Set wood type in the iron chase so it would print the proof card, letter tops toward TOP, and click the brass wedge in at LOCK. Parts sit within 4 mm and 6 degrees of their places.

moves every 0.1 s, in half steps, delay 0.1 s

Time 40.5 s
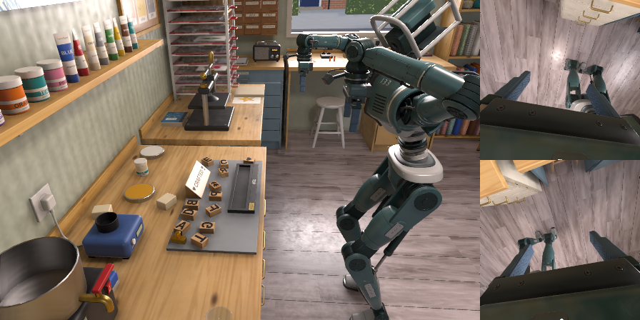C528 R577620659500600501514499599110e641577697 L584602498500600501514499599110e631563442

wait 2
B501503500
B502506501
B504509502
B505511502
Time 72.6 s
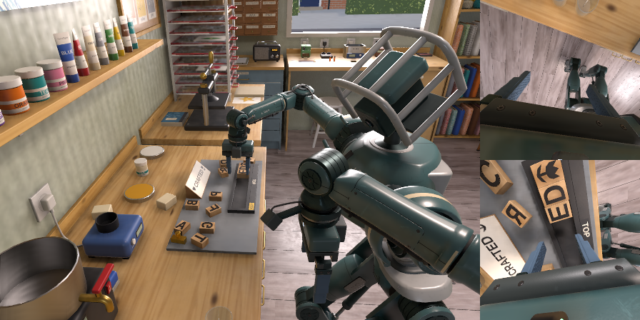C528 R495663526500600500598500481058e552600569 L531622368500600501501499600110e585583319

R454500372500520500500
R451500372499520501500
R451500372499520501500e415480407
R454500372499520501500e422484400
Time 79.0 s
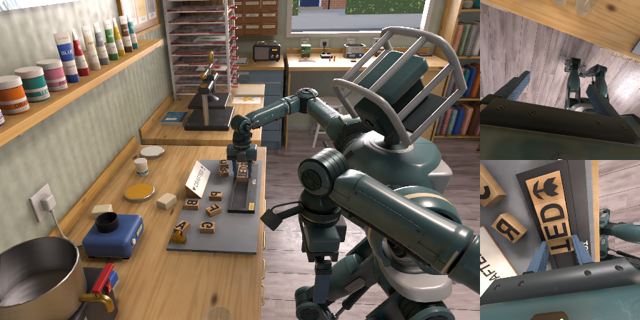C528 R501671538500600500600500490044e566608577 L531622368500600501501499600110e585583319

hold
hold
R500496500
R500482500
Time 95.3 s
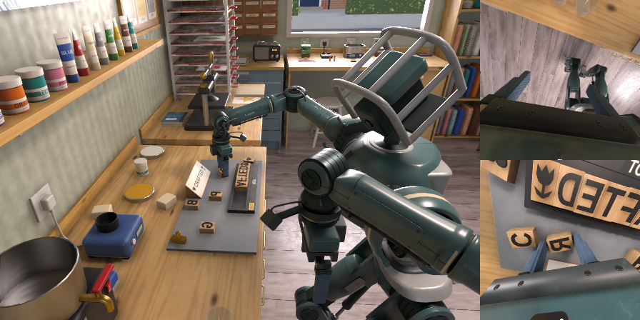C528 R482672551500600500537500407048e554605571 L531622368500600501501499600110e585583319

R500500500
R500498500
R501482499
R501464496500506500500
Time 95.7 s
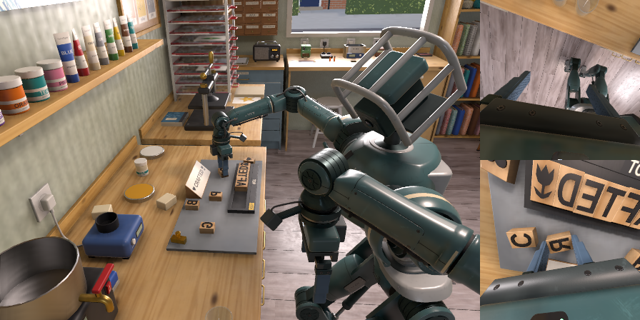C528 R482672551500600500537500407044e554604571 L531622368500600501501499600110e585583319

R507450482500528500500
R515446466500552500500e510474499
R521462449500574500500
R526484438499592499500
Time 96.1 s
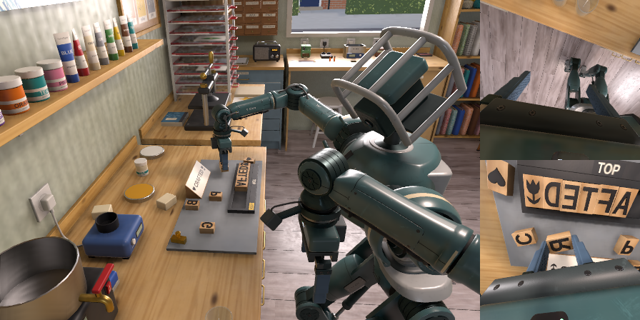C528 R484662546499600500511500401044e556600571 L531622368500600501501499600110e585583319

R528500434499600499500
R528500434499602499500e499484496
R529500433499602499500
R529500433499602499500e492496494
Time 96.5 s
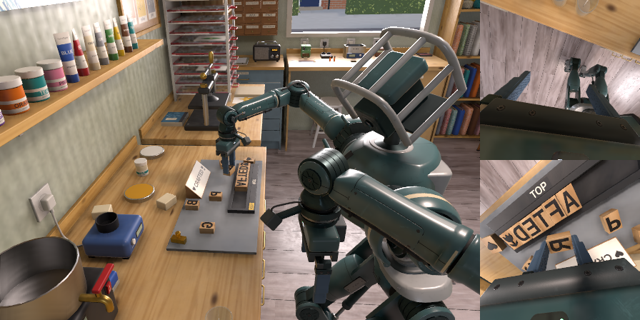C528 R490661532500600500442500418044e555597570 L531622368500600501501499600110e585583319

R528500434500602500500e489502494
R526500435500600500500e485494490
R526500441499592499500e485486487
R522502451499578499500e486486488
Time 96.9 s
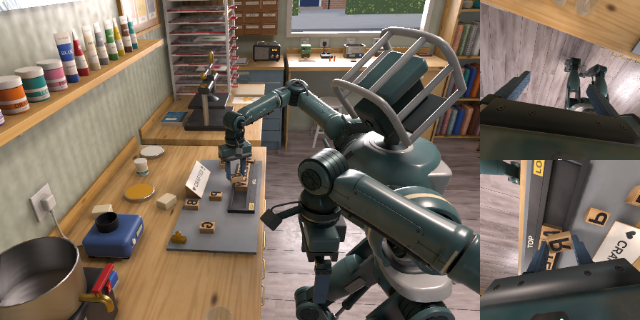C528 R496661518499600500402499478044e552596568 L531622368500600501501499600110e585583319

R513508470499550499500e489492491
R506514486499522499500
R501512496
R500504500500502500500
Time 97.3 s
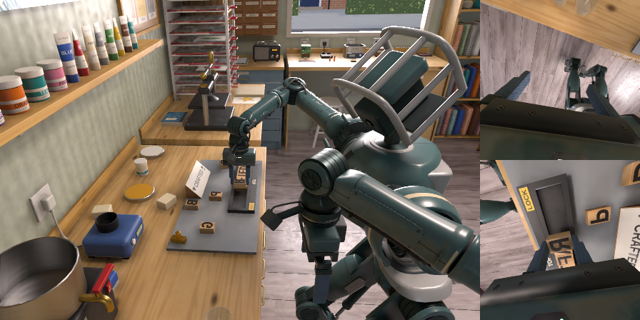C528 R499663513500600500400500509044e550595567 L531622368500600501501499600110e585583319

R500500500
hold
hold
R500510503
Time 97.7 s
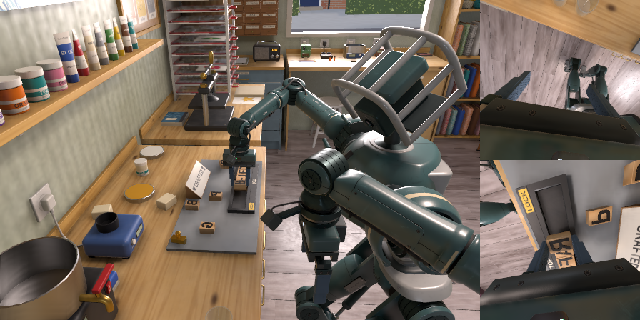C528 R499663513500600500400500510044e550595567 L531622368500600501501499600110e585583319

R501520507
R501526507
R500526503
R500522503
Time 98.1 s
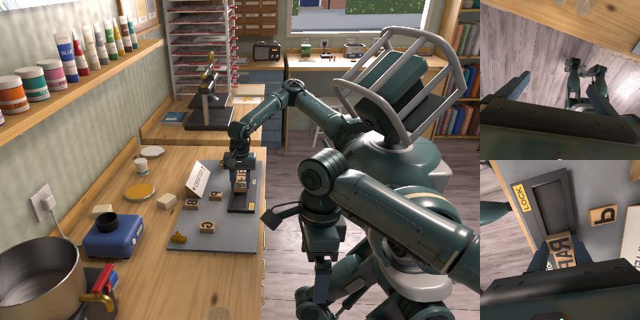C528 R499668514500600500400500509044e550597567 L531622368500600501501499600110e585583319

R500516503
R500510503
R501506501
hold
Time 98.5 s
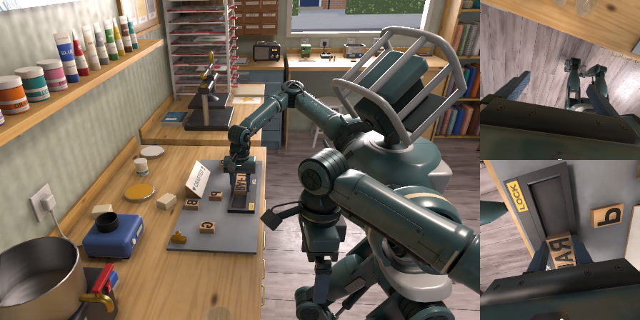C528 R499671514500600500400500509044e550598567 L531622368500600501501499600110e585583319

hold
hold
R499500501500502500514
hold
hold
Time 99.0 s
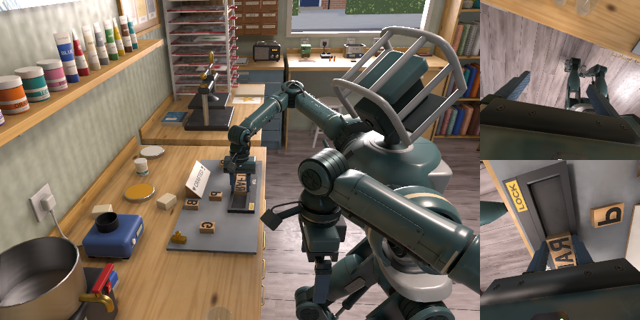C528 R499671514500600500401500510053e550598567 L531622368500600501501499600110e585583319

hold
R500492500
R501474499501498501500
R498464507501490501500
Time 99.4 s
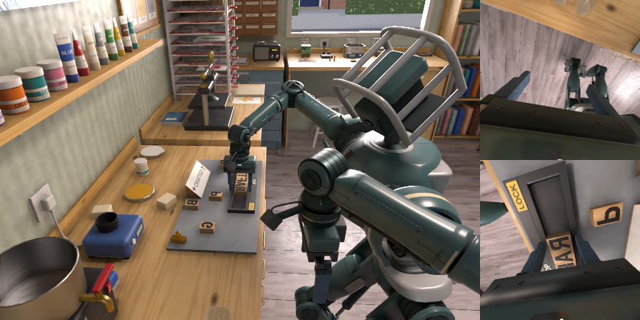C528 R499668514500600500400500510058e551598568 L531622368500600501501499600110e585583319

R494464520500478500500
R485474545500458500500
R478488572500430500500
R472496589500412500500e528514517
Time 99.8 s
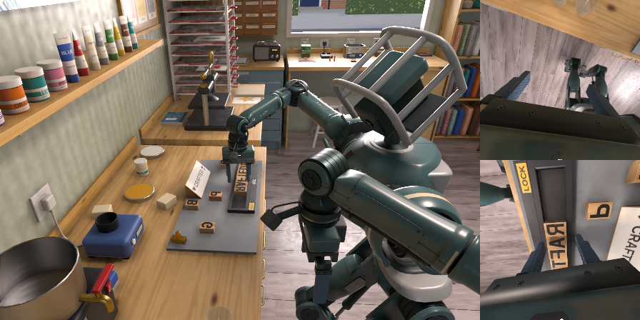C528 R496663523500600500402500478058e555599570 L531622368500600501501499600110e585583319

R469500597500404500500
R469500600501402501500
R470502599501400501500
R470502599503400500500
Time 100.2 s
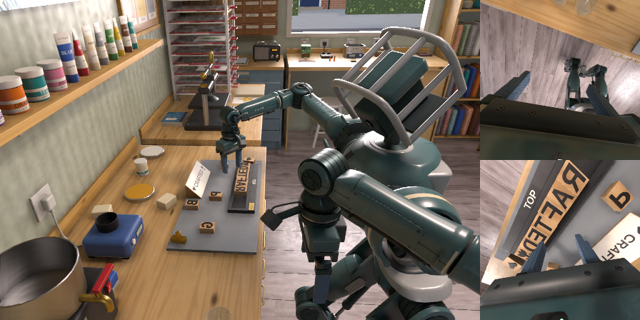C528 R489663544500600499440499420058e559603573 L531622368500600501501499600110e585583319

R469500600503400500500
R472500594501404501500e496502499
R475500583501416501500e490498496
R482502559501438501500
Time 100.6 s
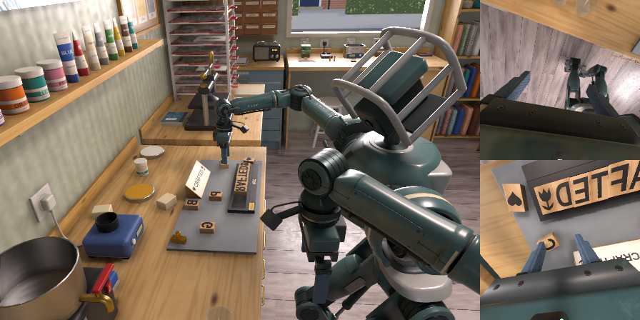C528 R483663564500600500504500400058e558604573 L531622368500600501501499600110e585583319

R490508532501464501500
R496510513501484501500
hold
hold
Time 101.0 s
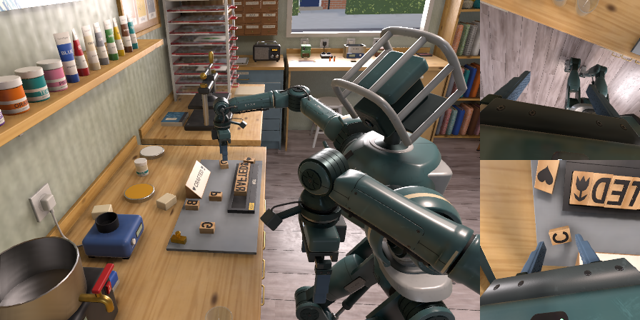C528 R482664569500600500521500402058e557604573 L531622368500600501501499600110e585583319

hold
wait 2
R499510499
R499522499
R499534499
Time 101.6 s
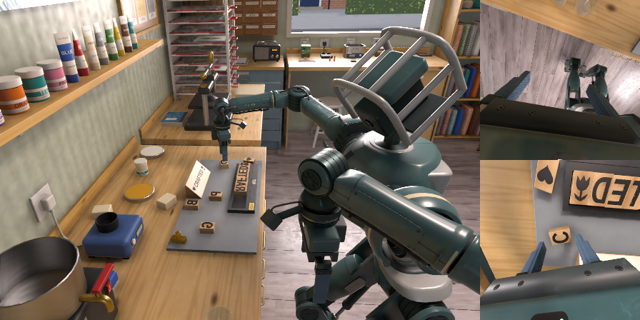C528 R482666568499600500521500402058e557605573 L531622368500600501501499600110e585583319

R499538499
R500528500
R500512500500500500475
hold
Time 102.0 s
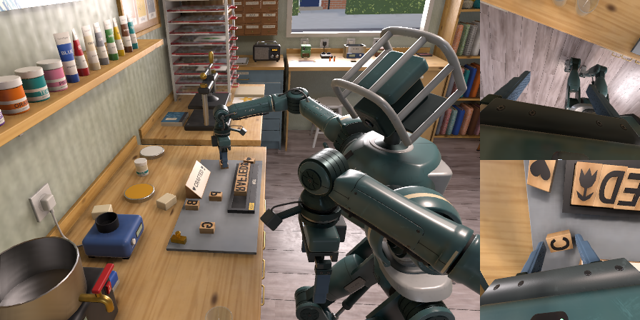C528 R481672568500600500521500402058e556607573 L531622368500600501501499600110e585583319

hold
R500500500
hold
hold
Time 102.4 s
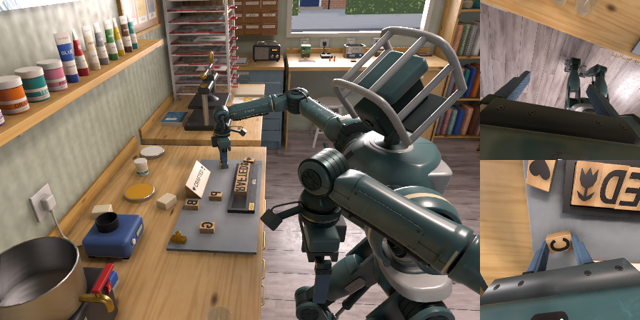C528 R481672568500600500521500402044e556607573 L531622368500600501501499600110e585583319

R500498500
R500480497500498500500
R503460489500494500500
R509448461500478500500
R517448428500460500500
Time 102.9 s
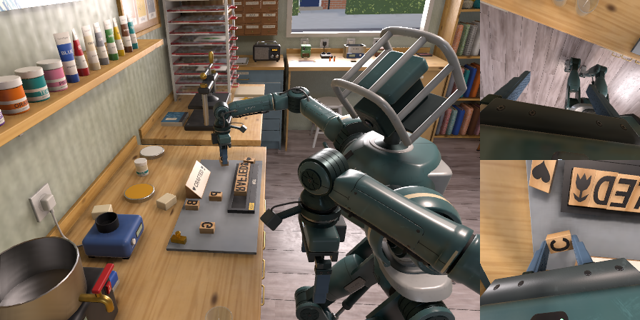C528 R482665565499600500528500404044e558605573 L531622368500600501501499600110e585583319

R524466399500442500500e508482500
R532488380499432499500
R533498370499428499500
R533500370499426499500
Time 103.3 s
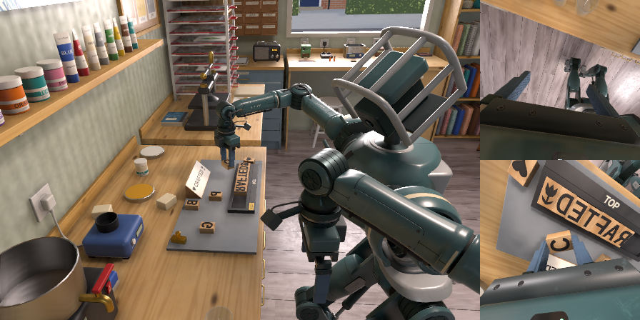C528 R489661541499600500568501427044e557602572 L531622368500600501501499600110e585583319

R533500370499424499500e465484478
R532500372499426499500e459476473
R529500380500434500500
R524502399500444500500
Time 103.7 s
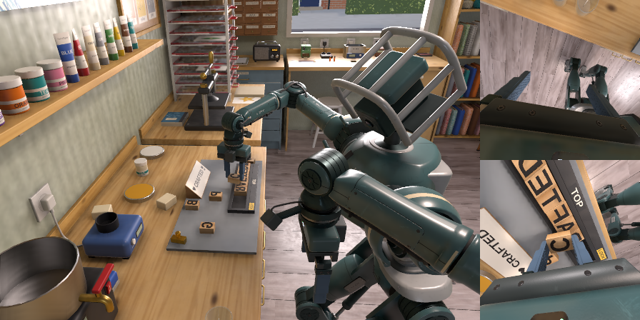C528 R496661514500600501596500472044e549598567 L531622368500600501501499600110e585583319

R518510435497462500500
R509516469497482500500
hold
R499504499
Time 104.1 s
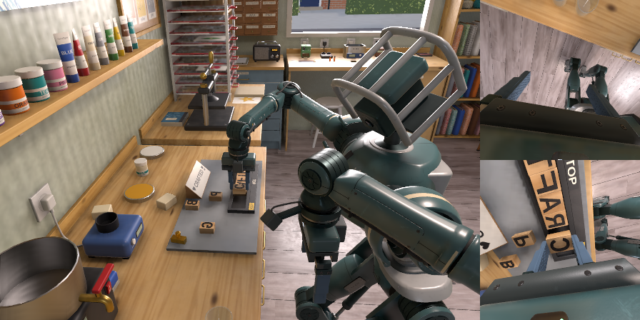C528 R498663505500600500600500490044e545598564 L531622368500600501501499600110e585583319

hold
hold
hold
R500512503
R501522504
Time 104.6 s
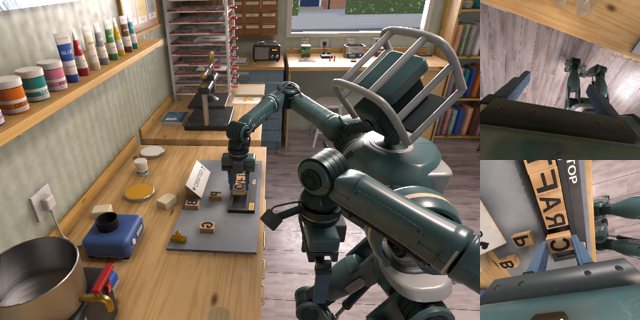C528 R498664505500600500599500490044e545598564 L531622368500600501501499600110e585583319

R501530504
R500528503
R500522503
R500516503
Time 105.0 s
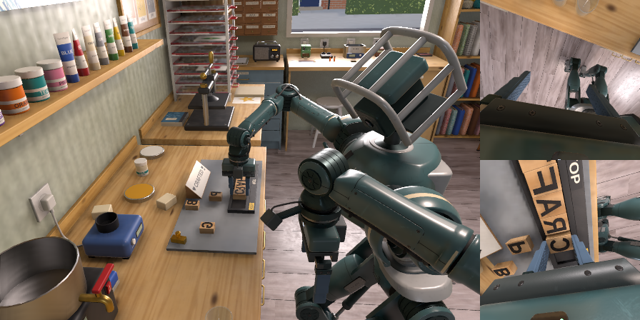C528 R498669506500600500599500490044e544601564 L531622368500600501501499600110e585583319

R500510503
R500506503
hold
hold
R500502500501498499514
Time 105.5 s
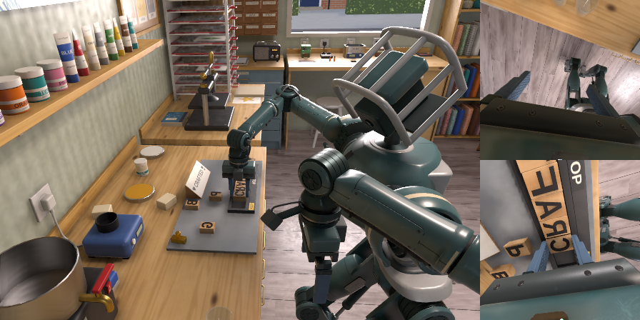C528 R498671506500600500599500490044e545601565 L531622368500600501501499600110e585583319

hold
R500502500500500500500
hold
R501488501
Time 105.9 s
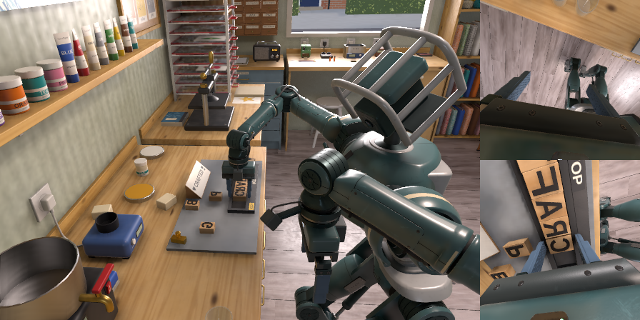C528 R498671506500600500600500490058e544601564 L531622368500600501501499600110e585583319

R501468504500502500500
R504458527500504500500e525488515
R509462561500506500500e549496530
R514476595500510500500e570514543
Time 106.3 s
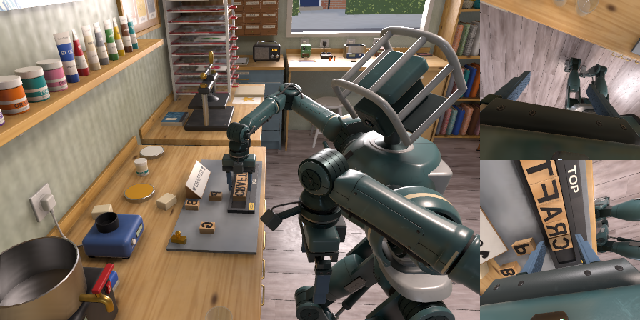C528 R499664513500600500599500488058e550600568 L531622368500600501501499600110e585583319

R521490619500512500500e586528548
R523498630500512500500
R522502632500512500500
R521502633501514499500
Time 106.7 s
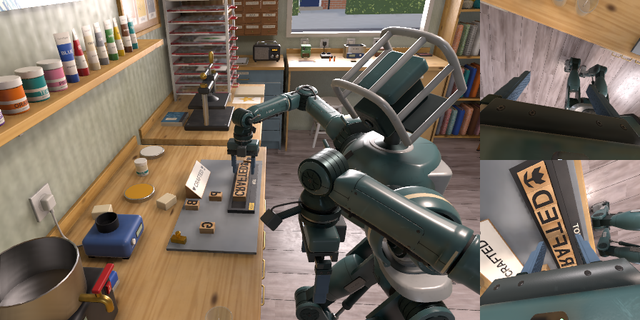C528 R503662539500600499598500479058e569608577 L531622368500600501501499600110e585583319

R522500635501514499500
R522500629503512500500
R519500618503512500500
R514504589501508499500
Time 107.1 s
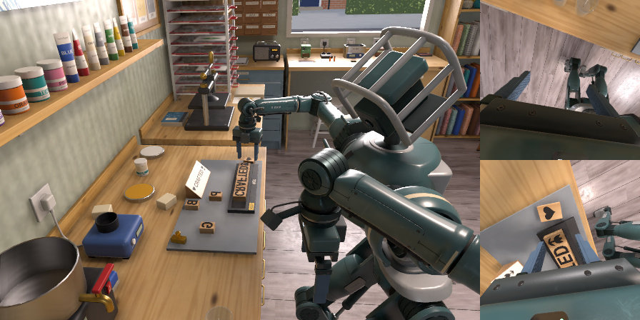C528 R508662566500600500595500469058e582615580 L531622368500600501501499600110e585583319

R508510551501504499500
R501510521
R500504506
hold
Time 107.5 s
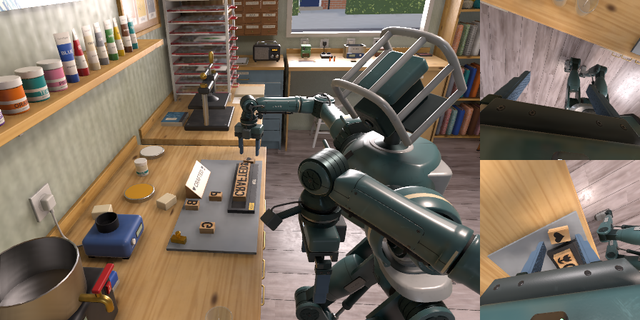C528 R509664573501600500595500468058e583616581 L531622368500600501501499600110e585583319

R500500500
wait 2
R500510500
R500522500
R500534500
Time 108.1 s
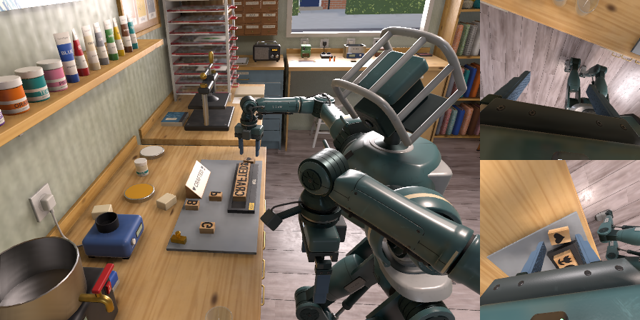C528 R509666573501600500595499468058e584616581 L531622368500600501501499600110e585583319

R499538501
R499528501
R500514500500502500475
hold
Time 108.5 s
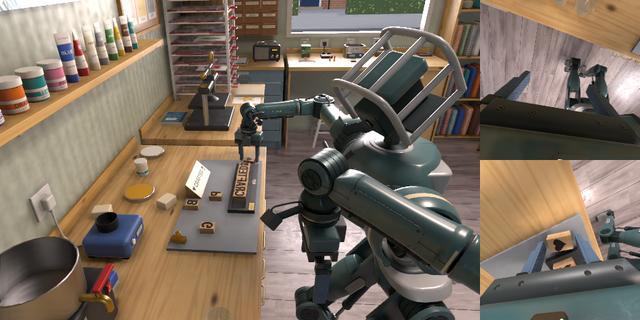C528 R509672574501600500594499467056e583617581 L531622368500600501501499600110e585583319

hold
hold
hold
hold
R500496500
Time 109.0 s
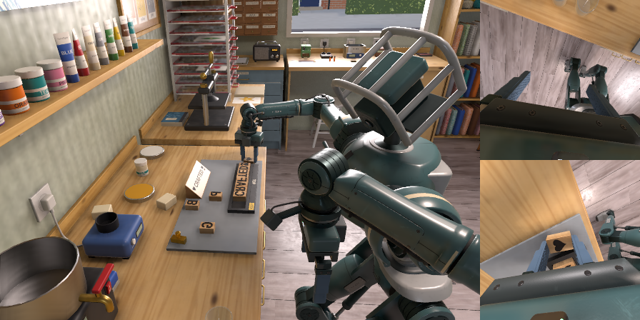C528 R509672573501600500594499467044e584617581 L531622368500600501501499600110e585583319

R500480500
R500462497499502501500
R497452486499516501500
R493452467500534500500
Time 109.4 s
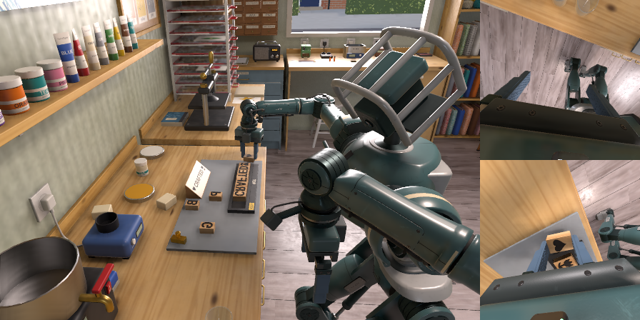C528 R509665572500600499593500462044e584616581 L531622368500600501501499600110e585583319

R488468439501564499500
R486488416501590499500e470478492
R486500408500602500500e466474494
R484500406499604501500
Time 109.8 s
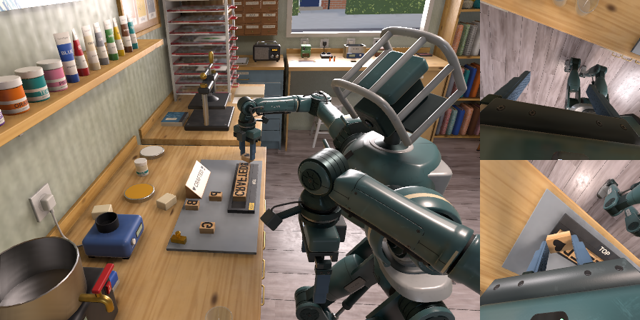C528 R506661557500600501556501417044e578612580 L531622368500600501501499600110e585583319

R486500405497604500500
R486500405499604499500
R484500406500604500500
R484500406500604500500e440464475
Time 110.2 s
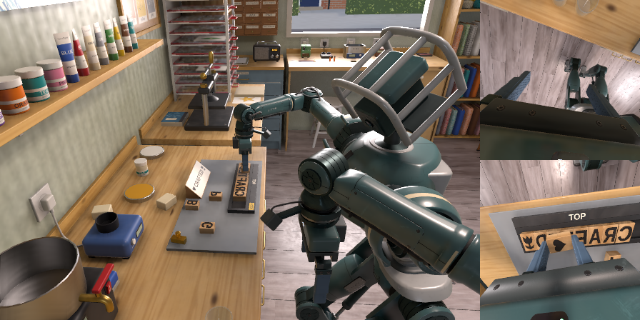C528 R503661536500600501484501401044e567606577 L531622368500600501501499600110e585583319

R486498405499606501500e440460469
R484498404499610501500
R483500402499610499500
R483500402499610499500
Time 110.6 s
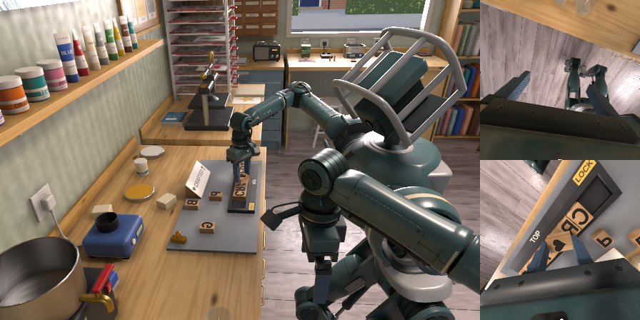C528 R500661516500600500418500442044e552599569 L531622368500600501501499600110e585583319

R486500408500602500500e437468450
R487500418500592500500e446468450
R491506442499566501500e462478461
R496514470499536501500
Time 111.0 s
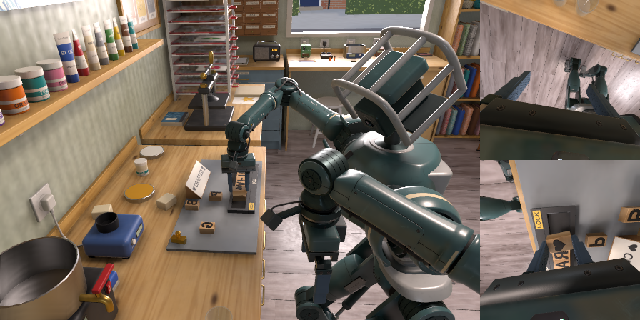C528 R497662498500600501400500503044e541592558 L531622368500600501501499600110e585583319

R499512490
R500506500500504500500
hold
hold
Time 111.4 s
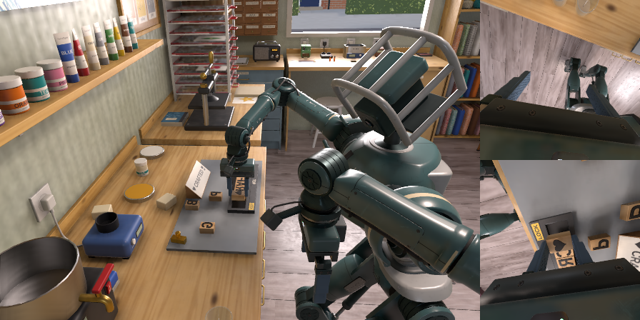C528 R497664497500600500400500509044e540593557 L531622368500600501501499600110e585583319

hold
R500506503
R501514507499502499500
R501524507
R500526506500500500500
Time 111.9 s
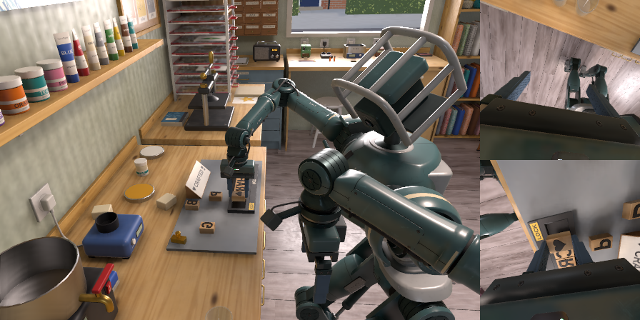C528 R497666498500600500401500510044e540594558 L531622368500600501501499600110e585583319

R500522503
R500516503
R500510503
hold
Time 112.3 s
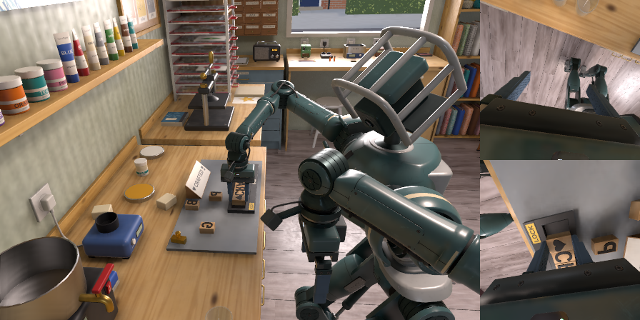C528 R497670499500600500400500510044e539596558 L531622368500600501501499600110e585583319

R500502500
hold
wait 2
R500500500500500500510
R500500500500500500509
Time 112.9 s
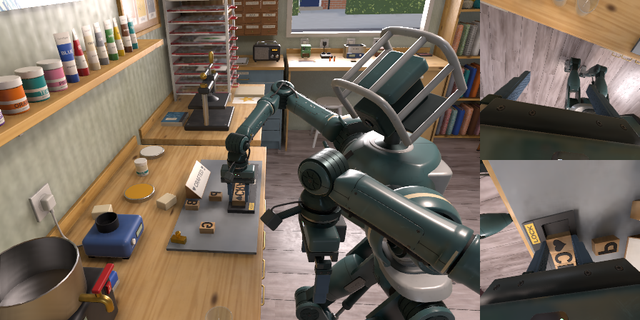C528 R497670499500600500400500510044e539596558 L531622368500600501501499600110e585583319

hold
hold
R500490500
R500470500
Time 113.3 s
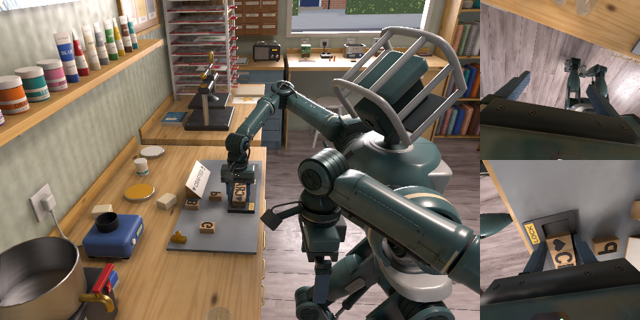C528 R497670499500600500400500510053e539596559 L531622368500600501501499600110e585583319

R490456493
R475456477500502500500
R453468454500504500476
R428484428500508500500
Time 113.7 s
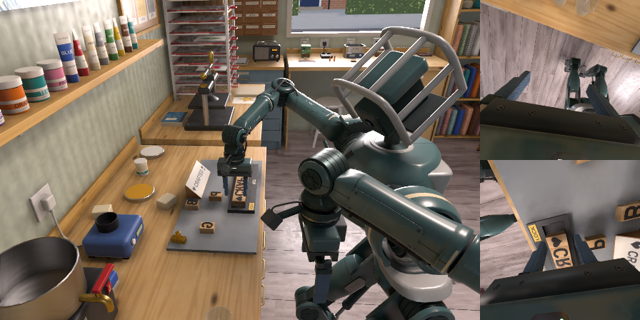C528 R492661494500600500401500511053e536592554 L531622368500600501501499600110e585583319

R412496412500510500500
R404500407500510500500
R402500405500508503500
R402502405500508503500
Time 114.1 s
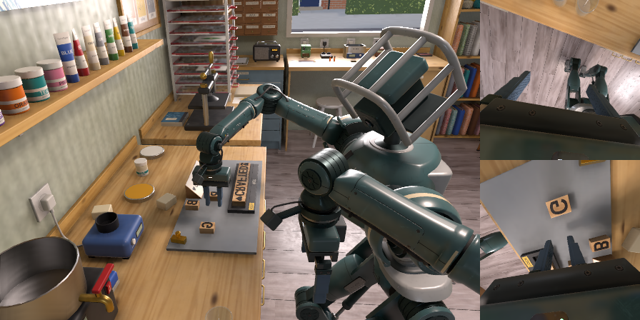C528 R473661474501600500402501518029e521593531 L531622368500600500501500600110e585583319

R408502411500508503500
R419500420499508501500
R429500432500508503500
R451500453
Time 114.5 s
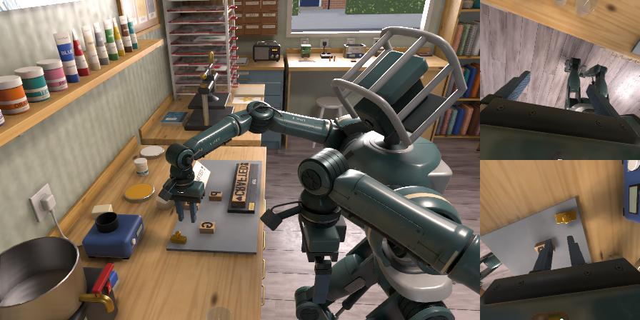C528 R455661457500600500403501524029e513600504 L531622368500600500501500600110e585583319

R471502473501502501500
R485506490
R494510497
R499508501
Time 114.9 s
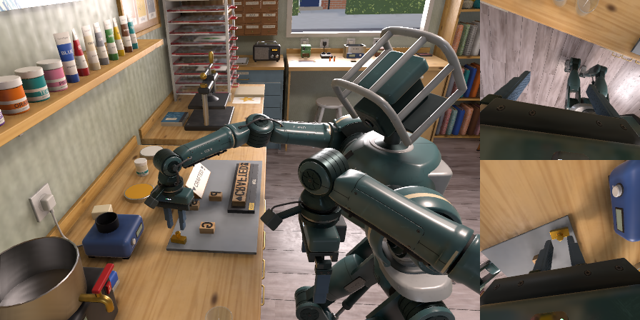C528 R452662453500600500403500525029e513604496 L531622368500600501501499600110e585583319

hold
hold
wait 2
R500510500
R500522500
